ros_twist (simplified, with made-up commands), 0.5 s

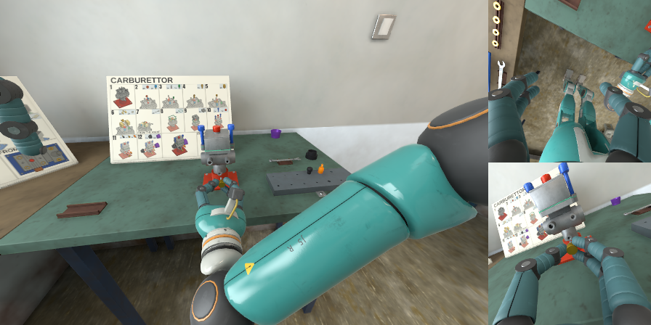R 517 -5 51, 100 -1 0, -1 -94 -34, 5, tips 0 -11 145, 12 12 146, -12 11 146. L 370 239 221, 0 -1 -100, 35 -94 1, 95, tips 0 56 146, 12 -55 147, -12 -56 147. Base. Head -9 29. Camera 198 -14 284, 87 -13 -48, -15 -99 0

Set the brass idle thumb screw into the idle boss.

right_twist: {linear: {x: 0.020, y: 0.007, z: 0.004}, angular: {x: 0.00, y: 0.00, z: 0.00}}
right_gripper: {position: 0.000}
right_thumb: {thumb_x: 0.000, thumb_y: 0.000, thumb_z: 0.000}
right_index: {index_x: 0.000, index_y: 0.000, index_z: 0.000}
right_middle: {middle_x: 0.000, middle_y: 0.000, middle_z: 0.000}
left_twist: {linear: {x: 0.000, y: 0.000, z: 0.000}, angular: {x: 0.00, y: 0.00, z: 0.00}}
left_gripper: {position: 0.095}
left_thumb: {thumb_x: 0.000, thumb_y: 0.000, thumb_z: 0.000}
left_index: {index_x: 0.000, index_y: 0.000, index_z: 0.000}
left_middle: {middle_x: 0.000, middle_y: 0.000, middle_z: 0.000}
cmd_vel: {linear: {x: 0.000, y: 0.000}, angular: {z: 0.000}}
head: {pan: 0.00, tilt: 0.00}
